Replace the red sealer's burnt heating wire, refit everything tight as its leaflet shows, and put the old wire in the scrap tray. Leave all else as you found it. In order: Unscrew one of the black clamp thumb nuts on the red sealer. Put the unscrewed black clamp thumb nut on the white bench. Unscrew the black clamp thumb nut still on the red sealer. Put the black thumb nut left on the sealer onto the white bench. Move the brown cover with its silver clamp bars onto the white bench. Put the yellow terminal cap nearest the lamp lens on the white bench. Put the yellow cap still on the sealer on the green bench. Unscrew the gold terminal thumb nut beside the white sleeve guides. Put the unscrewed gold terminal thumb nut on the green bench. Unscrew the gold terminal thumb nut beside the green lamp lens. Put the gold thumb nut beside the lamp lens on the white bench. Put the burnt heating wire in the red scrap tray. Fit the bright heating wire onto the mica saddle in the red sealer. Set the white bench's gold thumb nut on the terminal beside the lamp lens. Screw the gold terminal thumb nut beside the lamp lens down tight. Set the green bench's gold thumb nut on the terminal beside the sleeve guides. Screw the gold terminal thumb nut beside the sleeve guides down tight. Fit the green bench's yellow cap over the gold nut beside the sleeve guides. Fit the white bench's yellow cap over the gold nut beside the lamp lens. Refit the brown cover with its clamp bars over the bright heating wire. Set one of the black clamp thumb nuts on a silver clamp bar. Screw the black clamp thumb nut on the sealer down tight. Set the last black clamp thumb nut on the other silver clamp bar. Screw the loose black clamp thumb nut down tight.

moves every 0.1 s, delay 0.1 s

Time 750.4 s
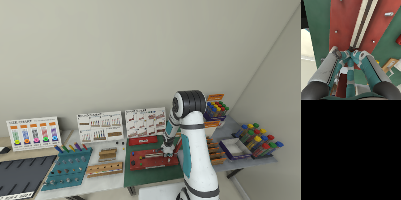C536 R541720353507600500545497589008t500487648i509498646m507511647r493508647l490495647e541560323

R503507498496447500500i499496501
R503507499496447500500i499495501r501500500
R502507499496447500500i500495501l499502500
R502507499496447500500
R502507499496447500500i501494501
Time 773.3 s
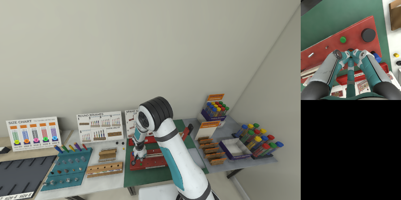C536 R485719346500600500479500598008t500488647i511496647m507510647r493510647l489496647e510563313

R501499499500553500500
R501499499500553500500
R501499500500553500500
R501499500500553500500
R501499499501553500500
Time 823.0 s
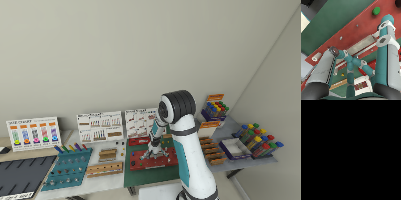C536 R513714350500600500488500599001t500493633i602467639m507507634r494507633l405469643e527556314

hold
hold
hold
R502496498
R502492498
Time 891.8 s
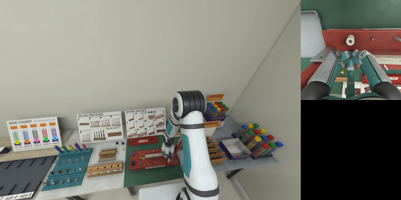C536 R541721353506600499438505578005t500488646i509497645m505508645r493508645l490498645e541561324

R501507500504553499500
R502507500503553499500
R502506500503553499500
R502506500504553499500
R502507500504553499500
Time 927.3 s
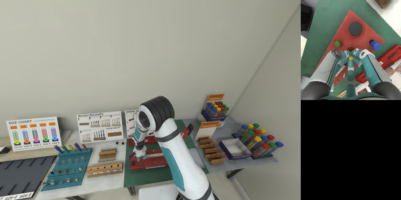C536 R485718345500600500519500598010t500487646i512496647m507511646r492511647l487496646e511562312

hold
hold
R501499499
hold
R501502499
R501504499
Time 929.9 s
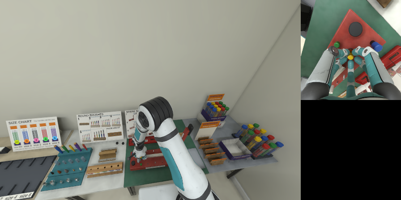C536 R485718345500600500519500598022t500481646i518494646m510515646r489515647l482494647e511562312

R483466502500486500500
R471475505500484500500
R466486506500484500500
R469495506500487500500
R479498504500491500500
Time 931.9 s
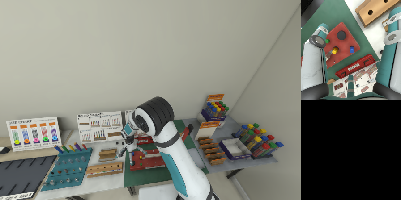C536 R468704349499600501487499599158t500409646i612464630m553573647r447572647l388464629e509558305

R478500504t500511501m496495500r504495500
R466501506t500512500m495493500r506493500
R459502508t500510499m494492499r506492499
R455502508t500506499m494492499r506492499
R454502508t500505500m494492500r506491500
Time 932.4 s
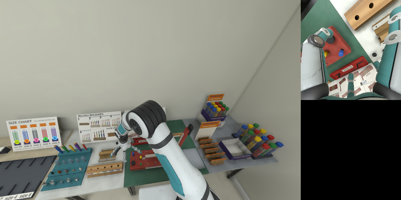C536 R454705351500600500487500599141t500423647i612464629m547564647r454564647l387464629e502564306

R454502508t500504500m494492500r506491500
R454502508t500505500m494491500r506491500
R454501508t500507500m493491500r506491500
R454501509t500508500m493491500r507491500
R454503509t500508500m493491500r507491500
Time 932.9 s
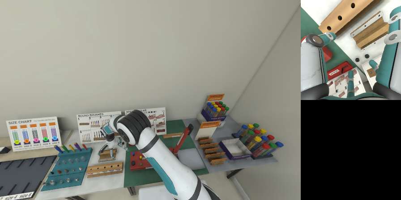C536 R429706356500600500487500599114t500432646i612464629m537551647r463551647l387464629e490577308

R456506508t500508500m493491500r507491500
R467515505t500508500m493490500r507491500
R481524503t500508500m493490500r507490500
R493525501t500509500m493490500r507490500
R499519500t500509500m493490500r507490500
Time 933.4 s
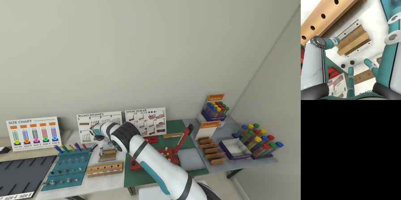C536 R409713360500600500487500599082t500445646i612464629m527537647r473537647l387464629e480596310

R501510499t500510500m494491500r507490500
Rt500511500m497495500r503496500
Rt500511500m497495500r503496500
Rt500511500r502497500
Rt500503500m499498500r501498500
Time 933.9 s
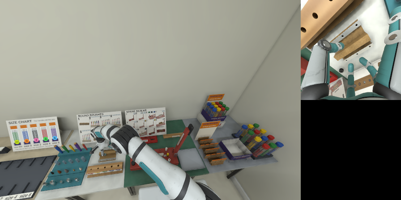C536 R408719360500600500487499599053t500461647i612464629m519526647r481526647l387464629e479600311

Rt500504498i499500502m496495498r504495498l502500502
Rt500502500i501500500m499499500r500499500l500499500
R501503499t500504500
R501511499500499500500
R501519499t500502499i499500501m498498499r502498499l501501501
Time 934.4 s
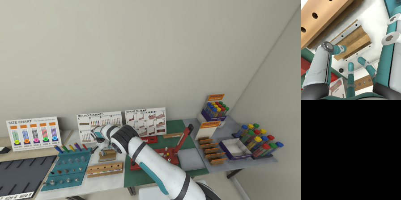C536 R408720360499600501487499599043t500468646i614463629m517523647r483523646l387463629e479601311

R501523499t500501501m501501500r500501500l500501500
R501522498t500501501m501501500
R501516499
R501509499
hold
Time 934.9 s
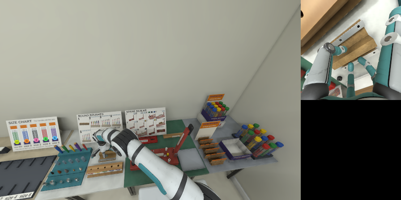C536 R408731360500600500486500599042t500471647i612464630m517523647r483524646l387464629e478609312

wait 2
R501499499
Rt500502500m499499500r501499500
Rt500506500m497496500r503496500
Rt500509500m495493500r505493500
Rt500510500m493491500r506491500
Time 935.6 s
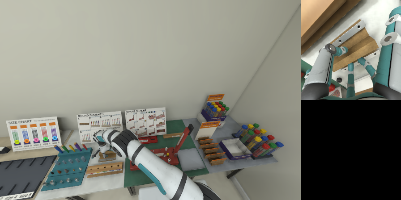C536 R408732360500600500486500599037t500475647i612464630m516522647r484522647l387464629e477610312

Rt500506500m497496500r503496500
Rm497495500r503496500
Rt500505497m498496498r502497498l501500501
Rt500511494i498501502m494492495r505492495l504501504
Rt500516490i495502505m491488491r508488492l506502505
Rt500517490i492502507r508488492l506502505
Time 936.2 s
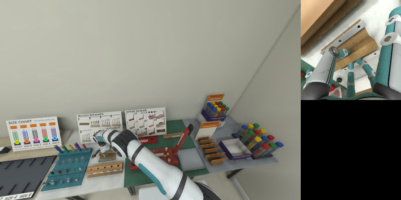C536 R408732360500600500486500599022t500481647i612464631m511516647r489516646l389464631e477610312

R501497499i493502506m493488493l506502505
R501494499t500516491i493502505l506502505
R501490500i495502504l506502504
R501487500m493487492r507488493l506502504
R501485499i496501503l507502504
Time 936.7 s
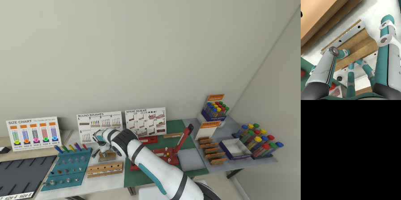C536 R408730360500600500486499599021t500482646i602467639m510516646r489516646l399467639e478608312

R501483499i498500501l507502504
R501480499l507502504
R501479499l507502503
R501481499
R501488499
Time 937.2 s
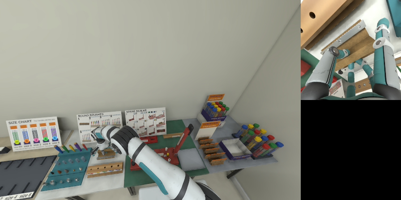C536 R408721360499600501486499599021t500482646i596468642m510516646r489516646l409470644e479602311

hold
hold
Rm494487492r506488493l500500501
R502496499
R504485499
R508473499
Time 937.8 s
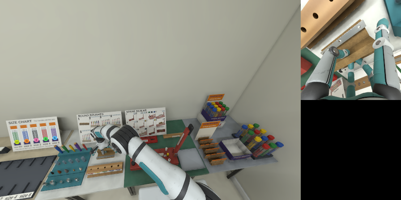C536 R408719360500600500486500599021t500482646i596469643m511515646r489516646l410471645e479600310

R518468497
R530471496
R539481495
R543492495
R544498494
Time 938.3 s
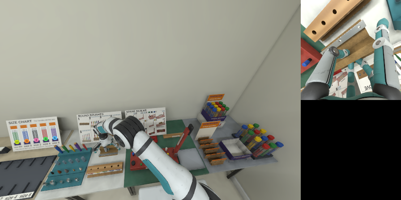C536 R420706359499600501486499599021t500482646i596469643m511515646r489516646l411471645e487583309

R545498495m495487493r505487493
R545498494
R545498494
R545498494
R545498495
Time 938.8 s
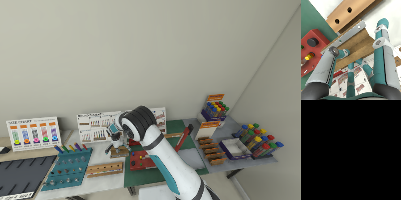C536 R443706356499600501486499599021t500482646i596469643m511515646r489515646l411471645e497570308

R545499495
R544499495
R544498494
R545498494
R545499494
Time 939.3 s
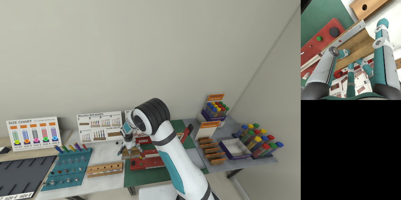C536 R467706354499600501486499599021t500482646i596469643m511515646r489515646l411471645e508561308

R545499495
R545498495
R545498494500501499500
R545499494
R544499495m496486493
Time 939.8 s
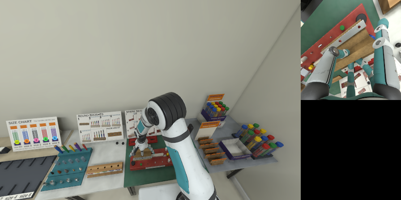C536 R490706351499600500487499599021t500482646i596469643m511515646r489515646l411471645e519555308

R544499495
R541500495500500500500
R530505495
R517510497
R507508498
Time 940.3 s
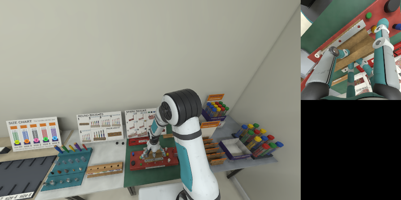C536 R511707350499600500487499599021t500482646i596468643m511515646r489515646l411471645e529552309

R503502499
hold
hold
R501501500500501500500
R501504500
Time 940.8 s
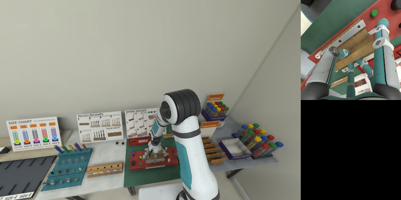C536 R513709349500600500487500599021t500482646i596468643m511515646r489515646l411471645e529553311

R501506500
R501505500500501500500
hold
R501500499
hold
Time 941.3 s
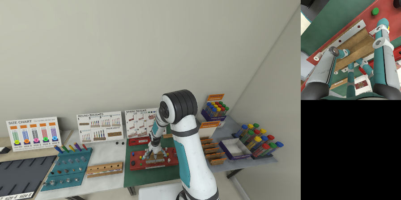C536 R513712349500600500489500599021t500482646i596468643m511515646r489515646l411471645e528555313

Rr504487493
hold
R501503500
R501506499
R501508499
R501507499
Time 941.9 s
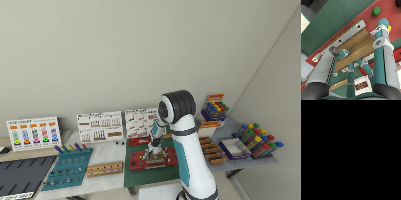C536 R513714349500600500489500599021t500482646i596468643m511515646r489515646l411471645e528556314

R501504499
hold
R501499499
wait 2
R501503500
R501506499
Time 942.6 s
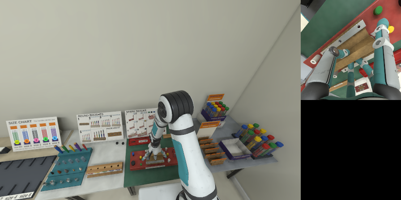C536 R513716349500600500489500599021t500482646i596468643m511515646r489515646l411471645e527558316

R501508499
R501507499
R501504499
hold
hold
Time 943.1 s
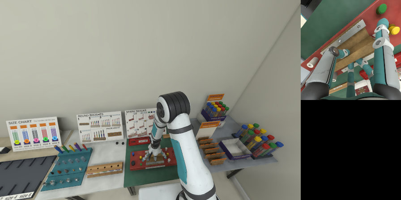C536 R513720349500600500489500599021t500482646i596468643m511515646r489515646l411471645e526560319

Rt500509496i502500499m498493497r502493497
Rt500499500i501500500m500499500r500499500
Rm500501500r500501500
Rm501501500r499501500
Rt500500499i499500500
Rt500499500i500499500m501501500r499501500l498500499
Rt500495500i502499499m504504500r496504500l496499498
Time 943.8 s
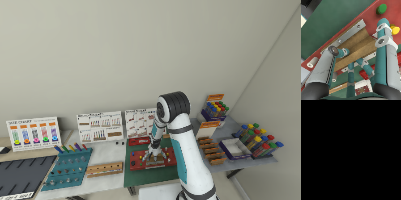C536 R513720349500600500489500599025t500479647i595469643m512517647r488517646l411471645e526560319

Rt500490500i510497493m506507500r494507500l487496492
Rt500493500i508498494m504506500r495506500l484495490
Ri511497491m502503500r498503500l485495490
Rl489496491
Ri507498494l493498494
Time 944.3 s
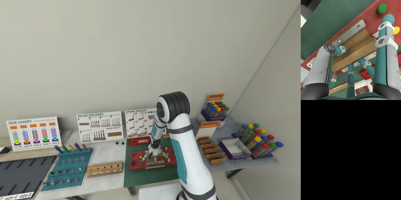C536 R513720349500600500489500599042t500471647i604466637m517523647r483523646l393465634e526560319

R501494499
R501485499l496499496
R498474501
R493466503
R483468506500499500500l496498496
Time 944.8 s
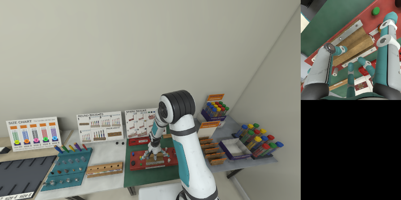C536 R512712350500600500489500599042t500471647i606466636m517523647r483523646l390465632e527556314

R472478510l496498496
R468489512
R471496511l500500499
R481499507
R492499503
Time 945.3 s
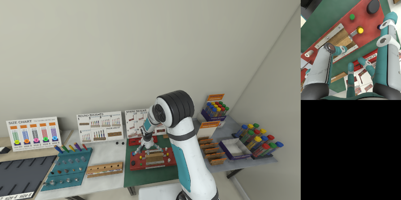C536 R498704355500600500488500599042t500471647i606466636m517523647r483523646l388463629e524553309

hold
Rl500500501
hold
Rt500497501i503499497m502503501r498503501l502501502
Rt500483505i497501502m511515505r489514505l509503507
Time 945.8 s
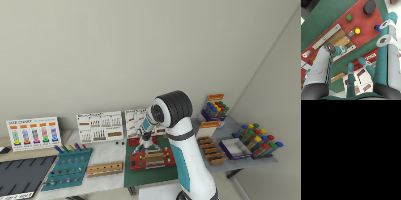C536 R497704356500600500488500599042t500471647i606466636m517523647r483523646l387463629e523554309

Rt500464505i489504507m523532505r477532505l517506512
Rt500449500i484505509m530542500r470542500l521507514
Rt500460496i487504506m526535495r474535495l519506511
Rt500475494i493502502l512504506
hold
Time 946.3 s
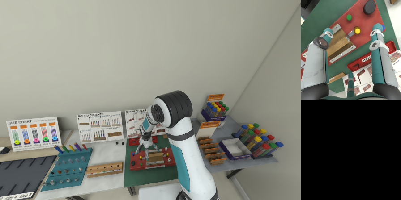C536 R497704356500600500488500599151t500416649i585472649m549568649r451567649l411471645e523554309

hold
hold
Rr500501500
R499499500t500508500i498501499m498498500r503497500l504501500
R495499502t500512500i494502500m496495500r505494500l507502500
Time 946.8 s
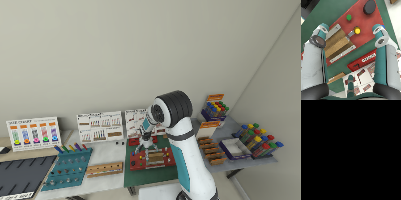C536 R497704356500600500488500599158t500410646i585472647m553572647r447573646l415472647e523554309

R489500504t500512500i491503500m494493500r506492500l509503500
R485500505t500509500i491503500m494492500r506492500l509503500
R481500507t500506500i490503500m494492500r506492500l510503500
R478500508t500504500i490503500m494491500r506492500l510503500
R476501509t500504500i490503500m494492500r506491500l510503500
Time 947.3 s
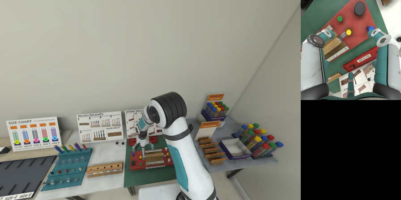C536 R489704359500600500488500599132t500427647i571477647m544561647r457560647l429477647e519556310

R475500509t500505500i490503500m494492500r507491500l510503500
R475500509t500506500i490503500m494491500r507491500l511504500
R475500509t500507500i490503500m494491500r507491500l511504500
R476501509t500508500i490504500m494491500r507491500l511504500
R476500509t500508500i489504500m494491500r507490500l511503500
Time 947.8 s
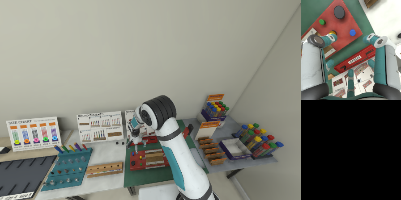C536 R475705364500600500488500599104t500435647i556482647m535548647r467546647l445482647e513561313

R475500509t500508500i489504500m493491500r507490500l511503500
R475500509t500508500i489503500m493491500r507490500l511504500
R475500509t500509500i489503500m493491500r507491500l511504500
R476500510t500510500i489504500m493491500r506491500l511504500
R476500510t500511500i489504500m493490500r506491500l511504500
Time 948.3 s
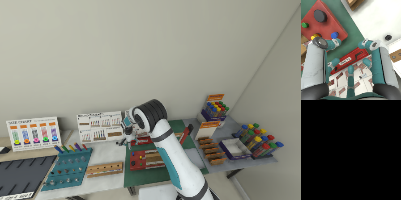C536 R461706369500600500488500599073t500449647i540487647m525534647r477532647l461488647e506568315

R475501509t500511500i489504500m493490500r507490500l511504500
R475500509t500511499i489504499m493490499r507490499l511504499
R475500509t500511499i493502499m496494499r504495499l506502499
R476500509t500511500i494502500m496495500r503496500l506501500
R476500509t500511500i496501500m497496500
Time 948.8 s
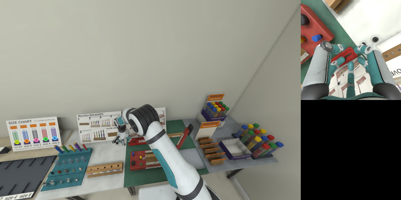C536 R447707374500600500488500599041t500467646i525492647m516522647r485520646l475492646e500576317

R475500509t500501500i497501499m498498499r501498499l502500499
R475500509t500504498i491503496m494492496r505493496l509503496
R476500509t500502500i499500500m500499500r500499500l500501500
R476500509t500504501m501501501r499501501l499500501
R476502509t500503501
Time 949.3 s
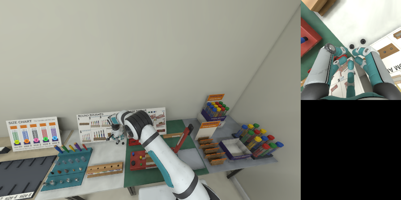C536 R433707380500600500488500599028t500475646i519494645m512516645r488516645l481494645e493586319

R477506508t500502498i496501498m498497498r502497498l504501498
R482512506t500501500i501500500m500501500r500501500l499500500
R490516504
R496517502
R500515500m501501501r499501501
